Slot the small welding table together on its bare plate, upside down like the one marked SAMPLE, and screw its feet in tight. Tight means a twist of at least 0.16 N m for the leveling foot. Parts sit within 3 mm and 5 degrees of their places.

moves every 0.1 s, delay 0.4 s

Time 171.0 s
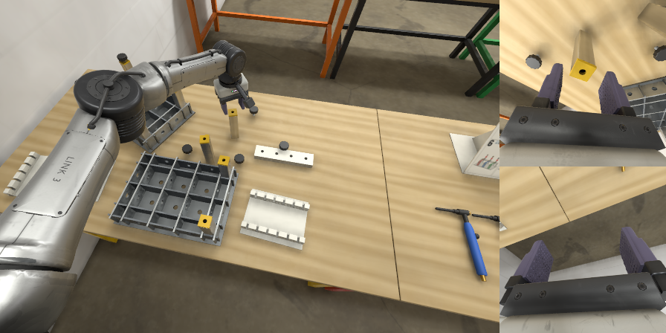C560 R633604262500600500592500461094e623524188 L484638385500600500407500463052e436574321 E523560

L499500501500505500500
hold
hold
hold
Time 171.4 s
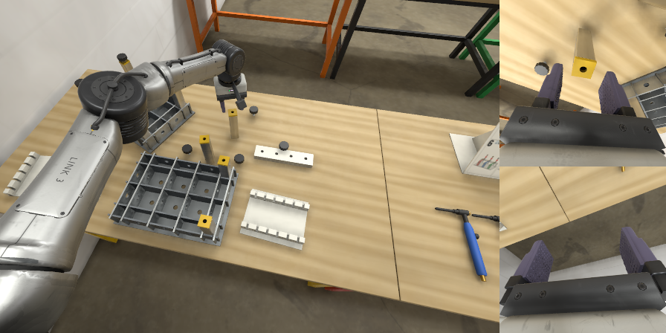C560 R633604262500600500592500461094e623524188 L483639387500600500401500483052e438574321 E523560

hold
L499505500500499500500
L499512500500498500500
L500521500
L501526500
L501524499
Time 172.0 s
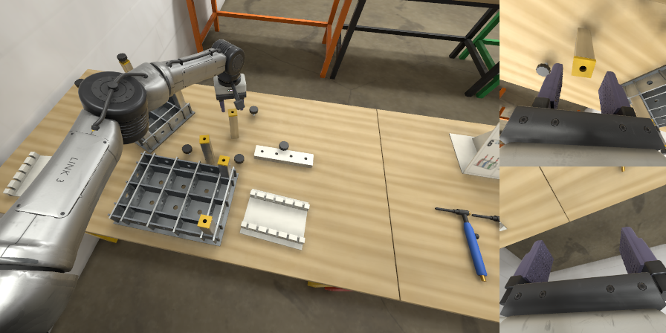C560 R633604262500600500592500461094e623524188 L483639387500600500401500486052e438574321 E523560

L500518500
L499513501
L500509500
L501504500
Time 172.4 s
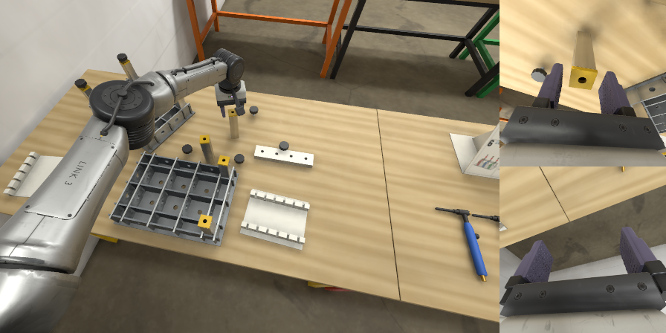C560 R633604262500600500592500461094e623524188 L483647387500600500401500484052e440579321 E523560

L500501500
L500500500
L500500500500500500460
L500500500500500500460
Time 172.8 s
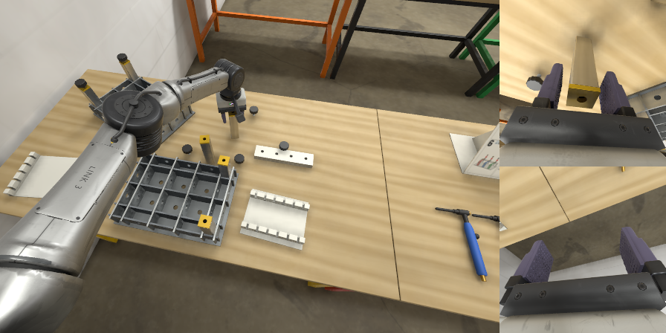C560 R633604262500600500592500461094e623524188 L483653387500600500401500484052e442584320 E523560

L500500500500500500460
hold
L500500500500500500460
L500500500500500500465
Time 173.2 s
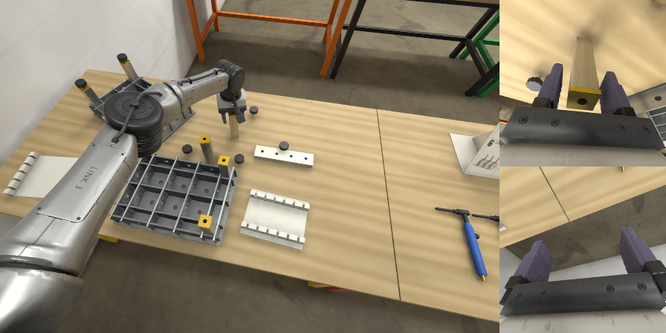C560 R633604262500600500592500461094e623524188 L483653387500600500401500485052e442584320 E523560

hold
hold
hold
hold
